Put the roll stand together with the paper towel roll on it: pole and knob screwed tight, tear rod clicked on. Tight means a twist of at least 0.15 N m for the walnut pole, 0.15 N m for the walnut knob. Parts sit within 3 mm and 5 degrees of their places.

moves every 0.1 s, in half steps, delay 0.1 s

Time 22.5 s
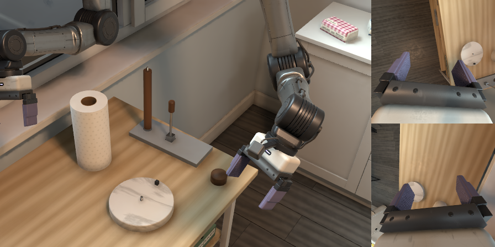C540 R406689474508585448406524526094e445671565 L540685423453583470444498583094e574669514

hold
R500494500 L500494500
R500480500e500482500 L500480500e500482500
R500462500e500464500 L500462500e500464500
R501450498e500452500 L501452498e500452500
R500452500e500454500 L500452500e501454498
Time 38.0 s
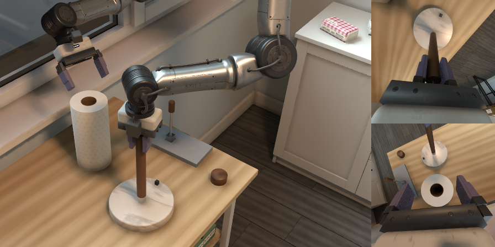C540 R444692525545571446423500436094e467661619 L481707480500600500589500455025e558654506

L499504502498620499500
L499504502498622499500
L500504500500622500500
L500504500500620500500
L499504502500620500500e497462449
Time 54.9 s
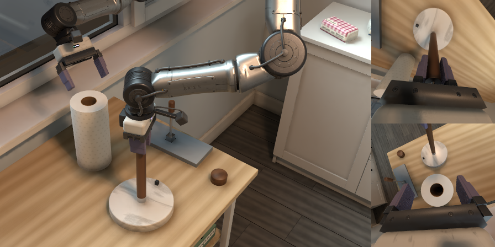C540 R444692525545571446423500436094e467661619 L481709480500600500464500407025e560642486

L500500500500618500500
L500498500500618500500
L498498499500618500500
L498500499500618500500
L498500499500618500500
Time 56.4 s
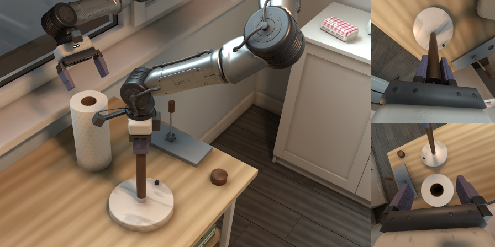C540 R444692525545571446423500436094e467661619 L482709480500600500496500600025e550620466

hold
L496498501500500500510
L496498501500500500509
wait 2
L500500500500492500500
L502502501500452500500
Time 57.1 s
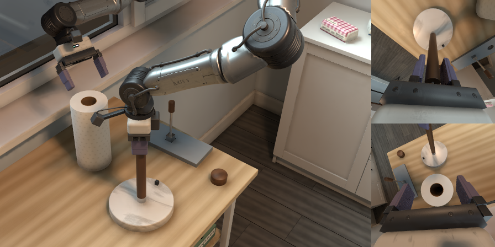C540 R444692525545571446423500436094e467661619 L481709480500600500496500600034e549620466

L502502501500410500500
L502500501500386500500
L500500500500382500500
L500500500498382499500
L500502500498382499500
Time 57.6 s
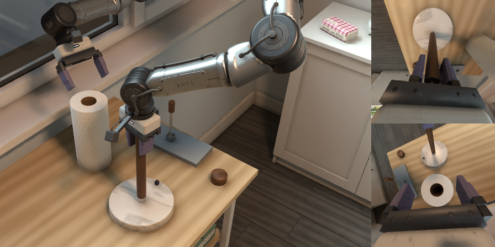C540 R444692525545571446423500436094e467661619 L481709480500600500417500556034e554627471

L500500500500382500500
L500500500500380500500
L500500500500382500500
L500502500499382502500
L502502501500382500500
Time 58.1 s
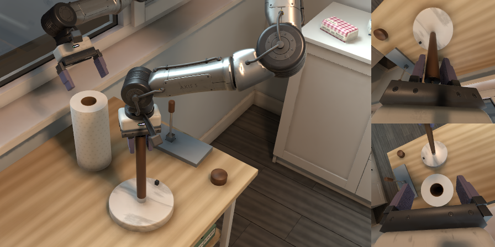C540 R444692525545571446423500436094e467661619 L481709480500600500406500466034e557634477

L502500501500380500500
L500500500500382500500
L500500500498382499500
L500500500498382499500
L497500501500380500500
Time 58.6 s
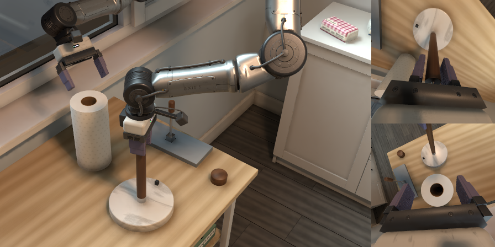C540 R444692525545571446423500436094e467661619 L482709480500600500483500402034e560642486

L500500500500382500500e499530542
L500502500500382500500
L500500500500382500500
L499500502500380500500
L500500500498382499500
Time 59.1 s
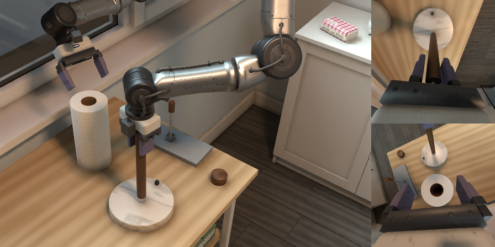C540 R444692525545571446423500436094e467661619 L481709480500600501583500445034e559652501

L500502500498382499500
L500502500500382500500e484524558
L500500500500382500500
L501498498498382499500
L499500502498382499500
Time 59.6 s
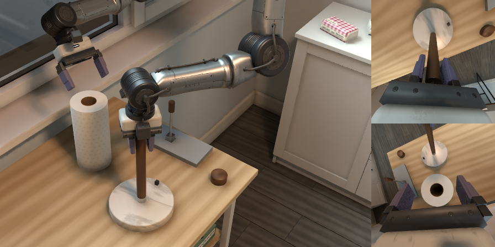C540 R444692525545571446423500436094e467661619 L481709480500600500594500534034e556657513

L499502502500382500500
L499500502500382500500e461512563
L500500500498382499500
L500500500498390499500
L499500502500428500500
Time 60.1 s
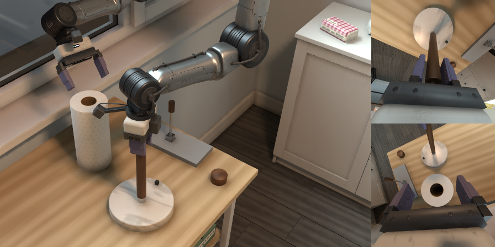C540 R444692525545571446423500436094e467661619 L481709480500600500517500598034e546661530

hold
L501500498498496499500
L501500498498500499484
hold
hold
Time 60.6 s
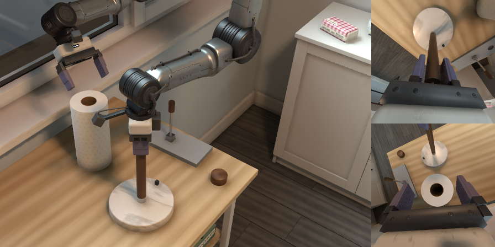C540 R444692525545571446423500436094e467661619 L481709480500600500495500600033e541661536

L500500500
hold
hold
L499500502500508500492
L499500502500546500500e524500470
L500500500500590500500
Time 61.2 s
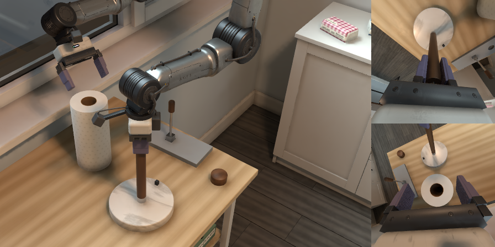C540 R444692525545571446423500436094e467661619 L481709480500600500497500600025e542661535

L500500500500614500500
L499500502500620500500
L500500500500618500500e541486429
L500500500498618499500
L500500500498618499500
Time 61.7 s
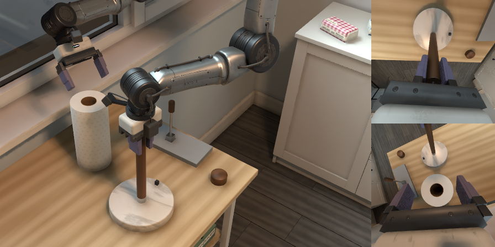C540 R444692525545571446423500436094e467661619 L481709480500600500578500563025e552659520

L498500499498618499500
L499500502498618499500
L499500502498618499500
L500500500498620499500
L500500500500618500500e511466439
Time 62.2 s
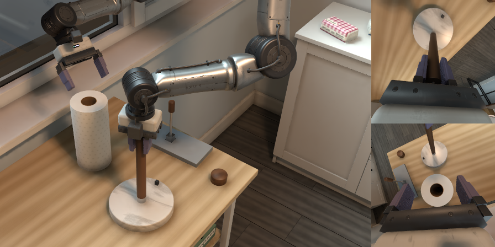C540 R444692525545571446423500436094e467662619 L481709480500600500593500464025e559654504

L500500500500618500500
L499500502498618499500
L499500502498618499500
L500500500500618500500
L500500500500618500500
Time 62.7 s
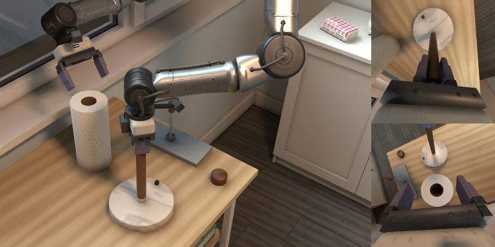C540 R444692525545571446423500436094e467661619 L481709480500600500505500400025e560644488

L500500500500618500500
L498500499498618499500
L500500500498618499500
L500500500500620500500
L498500499500620500500
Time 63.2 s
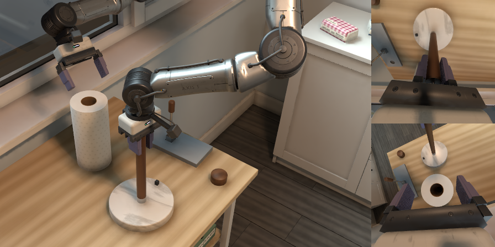C540 R444692525545571446423500436094e467661619 L482709480500600500416500446025e558635479

L498500499500618500500
L498500499500618500500
L498500499499618502500
L498500499499620502500
L497500501500618500500e477464472
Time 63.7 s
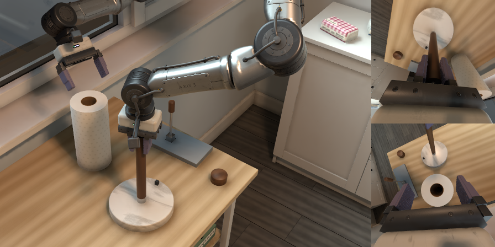C540 R444692525545571446423500436094e467661619 L482709480500600500407500536025e555629473

L497500501500618500500
L498500499500612500500
L497500501499600502500
L497500501499580502500
L497498501500560500500
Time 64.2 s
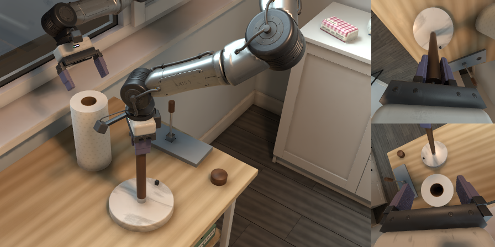C540 R444692525545571446423500436094e467661619 L482709480500600500478500598025e550621467

L497498501500542500500
L498498499500530500500
L498500499499518502500
L498500499500510500500
L500500500500506500500
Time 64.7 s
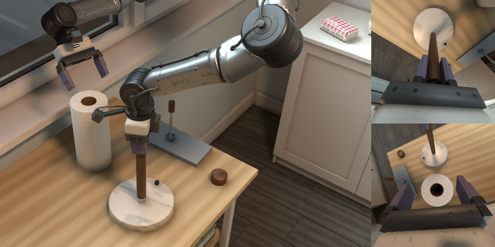C540 R444692525545571446423500436094e467661619 L481709480500600500513500599025e548619465

L500500500500506500500
hold
hold
L500500500500502500512
hold
hold
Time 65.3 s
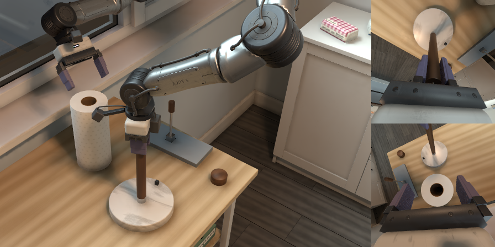C540 R444692525545571446423500436094e467661619 L481709480500600500515500599025e548618465

hold
hold
hold
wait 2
L500494500500474500500
L500488500500444500504
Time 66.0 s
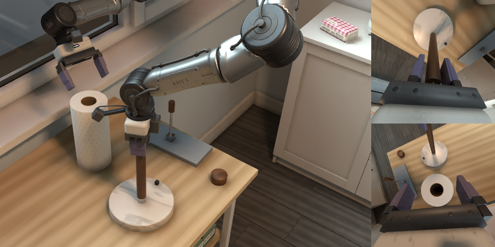C540 R444692525545571446423500436094e467661619 L481709480500600500516500599037e548618465

L500480500500414500500
L500472500500396500508
L500460500500386500500
L500450500500384500514
L499440502500384500500
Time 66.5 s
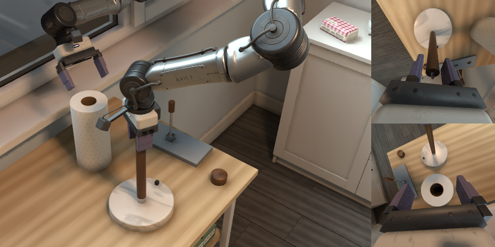C540 R444692525545571446423500436094e467661619 L481702480500600500437500578050e555622467

L503438505499384502503
L510448522500386506500
L518464542501386511500
L524484558501384515500
L524502562503384518500
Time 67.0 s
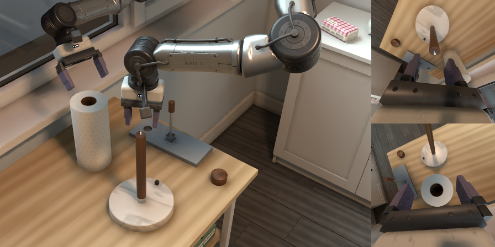C540 R444692525545571446423500436094e467661619 L483690484496600499400496497054e563625470

L526510565508386521500
L525512567510386522497
L526512565514386523500
L524512564517388524500
L526514563521388526500
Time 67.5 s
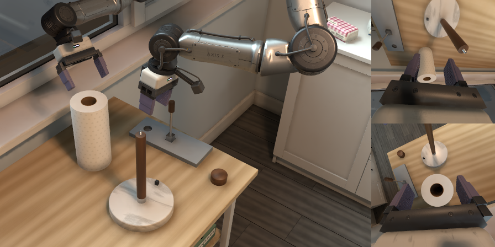C540 R444692525545571446423500436094e467661619 L489691501482598494451486414054e577639486

L526518563523388526500
L524522562527390527500
L524522562529392526500
L525524560533392527500e553522630
L523528560536394531497e549512637
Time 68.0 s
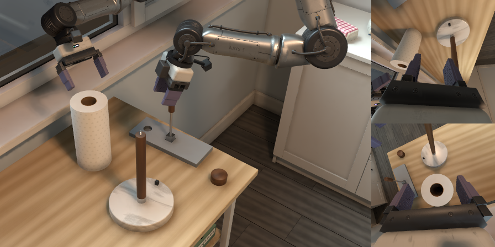C540 R444692525546571446423500436094e467661619 L496696518466593489554510417051e594650521

L524532558538396531500e543502648
L524532558543396530500e534494658
L522534557545398531500e522484660
L522536555547400532500
L522538555551402531500
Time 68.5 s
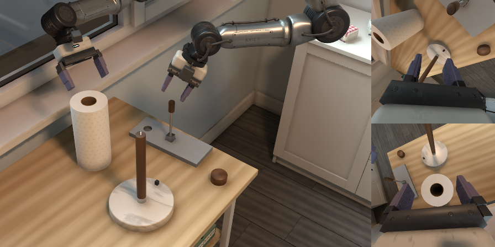C540 R444692525546571446423500436094e467661619 L502704533453587485588547501048e602648560

L522538555555402532500
L520536555556404535500
L520536555556406535500
L518534548559408533497e466464592
L511534539562410530500e464474568
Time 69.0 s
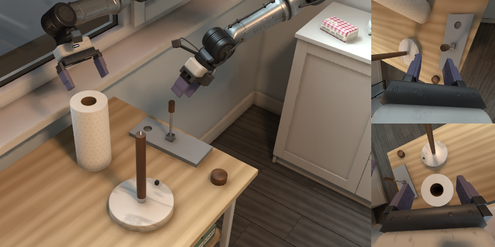C540 R444692525545571446423500436094e467661619 L507713546442580482534544583048e596638593

L501532523557422526500e460488548
L490528512550434520500e454498533
L489520503537452514500e461502523
L492510499527468509500
L496506499513484504500
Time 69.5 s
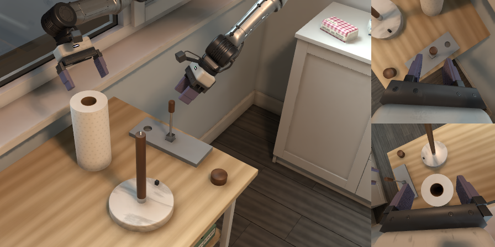C540 R444692525545571446423500436094e467661619 L507720551439577480476506597045e587637601

hold
hold
hold
L494506498
L489514496500500500486
L478526491
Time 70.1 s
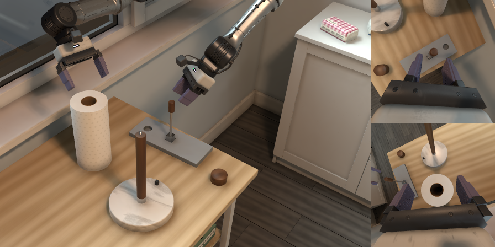C540 R444692525545571446423500436094e467661619 L506721551439577480469500595045e585637601

L472534489
L468538490
L469536492
L477528493
L485520495
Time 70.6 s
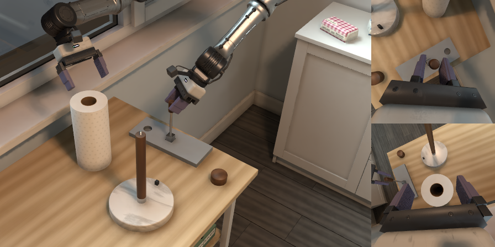C540 R444692525545571446423500436094e467661619 L498730548439576480469500595031e577644596

L492510498
hold
L500500500
L502500501500500500478
hold
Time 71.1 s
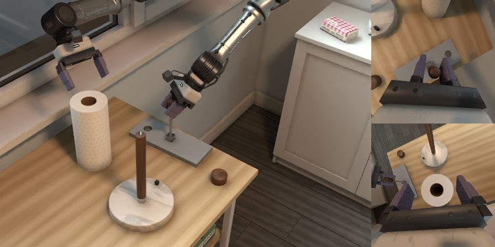C540 R444692525545571446423500436094e467661619 L497732547439576480469500595031e575645595

L500500500
hold
hold
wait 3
L500490500
L500480500
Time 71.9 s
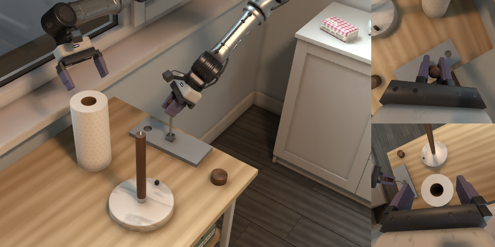C540 R444692525545571446423500436094e467661619 L497732547439576480469500595019e576645596

L500468500
L500462500
L499448496e504478527
L499440485e501482523
L491450451e495504496
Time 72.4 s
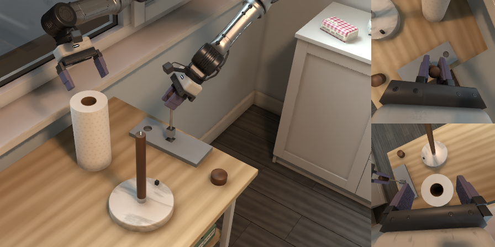C540 R444692525545571446423500436094e467661619 L497723547439577480469500595019e576641600

L484470413e487532462
L479484388498502499500e483550436
L480488385
L481492387
L481492387
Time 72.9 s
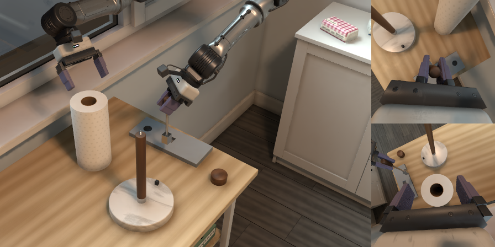C540 R444692525545571446423500436094e467662619 L493715527439577481470500595019e573648591

L480492386500502500500e479542407
L480494391e482538406
L486510407
L490526434
L494532467
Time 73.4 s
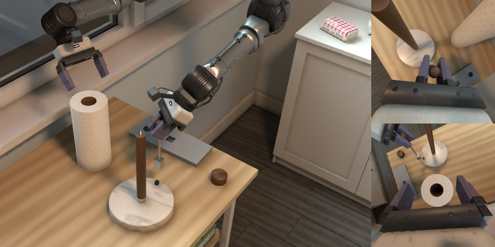C540 R444692525545571446423500436094e467661619 L489715499439577481471500596019e567658569

L500528487
L502516501
hold
hold
hold
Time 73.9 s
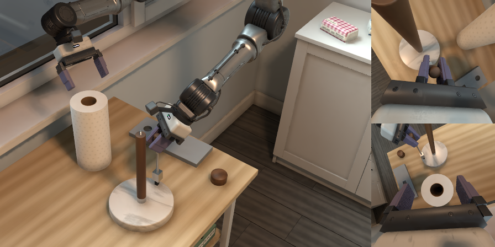C540 R444692525545571446423500436094e467661619 L488720495439577481471500596019e565660564

hold
L498502499
L498506499
L498508499
L500510500
L500510500
L500510500
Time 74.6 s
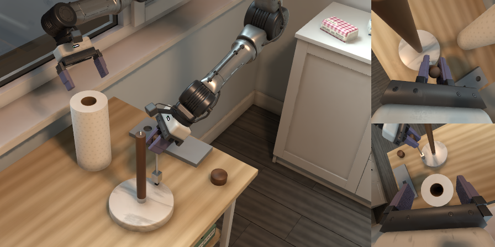C540 R444692525545571446423500436094e467661619 L488722495439577481471500596019e565660563

L500510500
L500510500
L500506500
hold
hold
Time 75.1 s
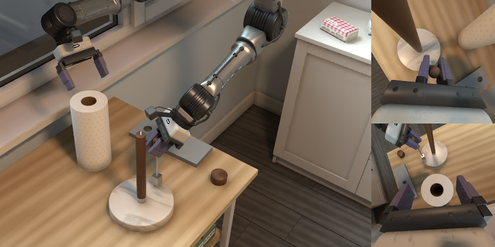C540 R444692525545571446423500436094e467661619 L488724495439577481471500596019e564660563

L500504500
L500508500
L500510500
L500512500
L500514500
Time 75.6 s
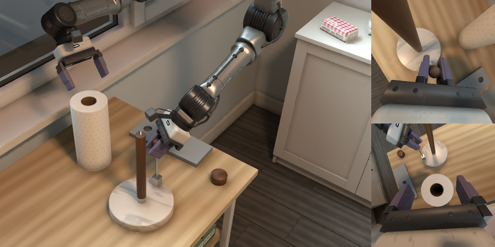C540 R444692525545571446423500436094e467661619 L488726495439577481471500596019e564660562

L500518500
L500522500
L500522500
L499524502
hold
hold
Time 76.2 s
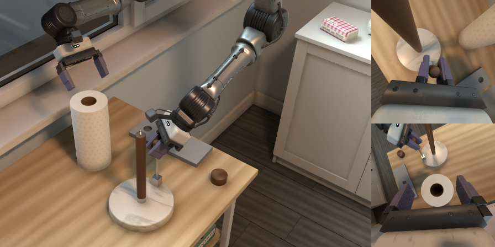C540 R444692525545571446423500436094e467661619 L488726494438576481471500596019e564660562

L500514500
L500506500
L500500500
L500496500
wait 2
L500496500501500498512
hold
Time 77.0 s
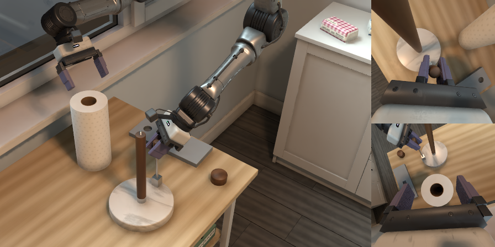C540 R444692525545571446423500436094e467662619 L488726495438576481471500596019e564661562

hold
hold
hold
L502502501500500500500
hold
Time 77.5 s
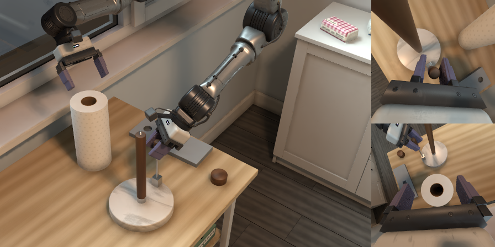C540 R444692525545571446423500436094e467661619 L488725494438577481471500596031e564660562

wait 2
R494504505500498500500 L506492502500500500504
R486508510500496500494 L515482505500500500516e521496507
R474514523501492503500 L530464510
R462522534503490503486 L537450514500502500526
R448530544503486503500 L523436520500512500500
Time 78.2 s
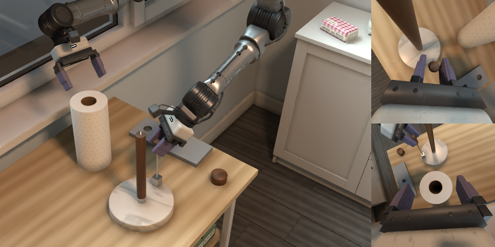C540 R440694528547571448426500433092e462662621 L492720496439577481471500596035e570659566

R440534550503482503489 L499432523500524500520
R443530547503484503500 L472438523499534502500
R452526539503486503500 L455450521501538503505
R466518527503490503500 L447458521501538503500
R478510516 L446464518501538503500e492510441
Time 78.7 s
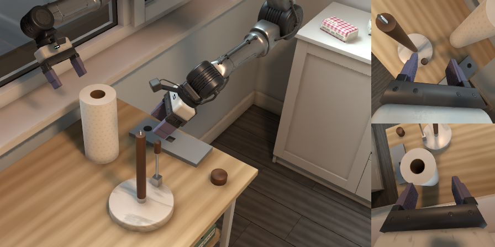C540 R428701539551574455434500425076e452661625 L489706501436576495492500600063e574659562

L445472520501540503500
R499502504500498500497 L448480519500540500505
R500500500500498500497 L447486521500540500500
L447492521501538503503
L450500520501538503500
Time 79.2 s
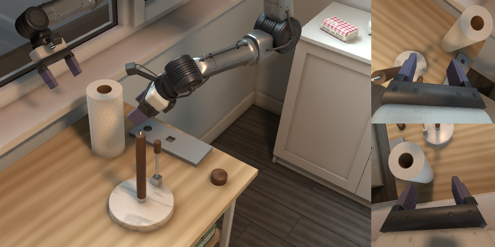C540 R425702541552574458437500423076e449660626 L476700506437576517526500597068e570661548

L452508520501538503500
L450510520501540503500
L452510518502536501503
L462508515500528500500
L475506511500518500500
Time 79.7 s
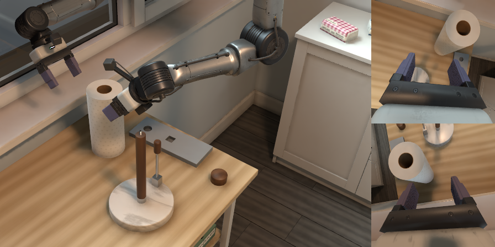C540 R425702541552574458437500423073e449661626 L463701511445574538557500582074e558662535

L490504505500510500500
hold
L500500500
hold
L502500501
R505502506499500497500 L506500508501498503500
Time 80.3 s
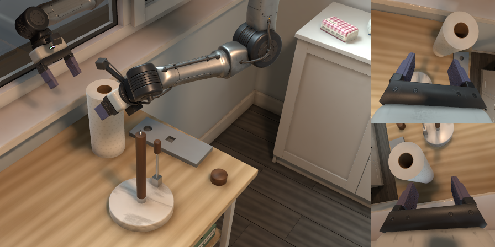C540 R425702541552574458437500423073e449661626 L460702513449574543564500577074e555662532

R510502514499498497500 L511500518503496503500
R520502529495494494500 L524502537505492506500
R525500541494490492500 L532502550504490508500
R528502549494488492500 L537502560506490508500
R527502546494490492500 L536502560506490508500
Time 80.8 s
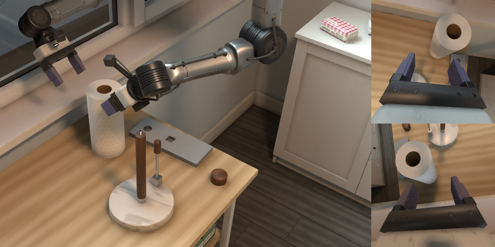C540 R428702546556571458440500420073e451660631 L464702519444571542560500580074e561662539

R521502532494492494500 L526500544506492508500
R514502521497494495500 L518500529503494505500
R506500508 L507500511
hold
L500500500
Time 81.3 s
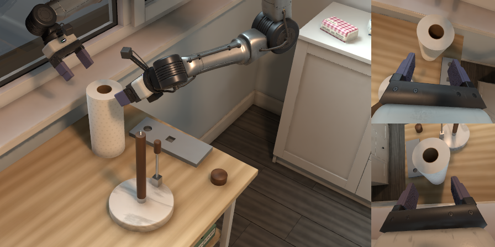C540 R433702554562567459445500417073e453658637 L470702529438567540555501584074e569661550

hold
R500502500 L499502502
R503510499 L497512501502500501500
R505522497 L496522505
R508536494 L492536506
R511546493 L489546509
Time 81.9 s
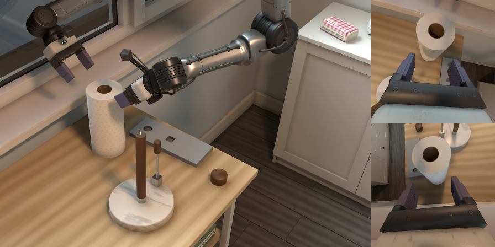C540 R434705553562567459445500416073e453658636 L469705530438567541555500583074e568661550

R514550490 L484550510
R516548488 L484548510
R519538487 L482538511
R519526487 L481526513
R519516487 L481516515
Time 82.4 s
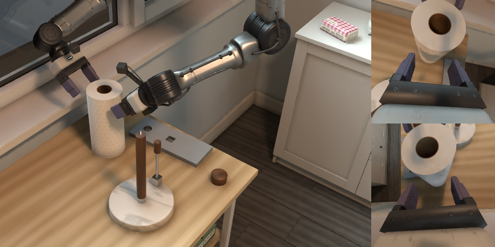C540 R438717550562567459445500416073e455660631 L465717532438566541555500583074e562662551

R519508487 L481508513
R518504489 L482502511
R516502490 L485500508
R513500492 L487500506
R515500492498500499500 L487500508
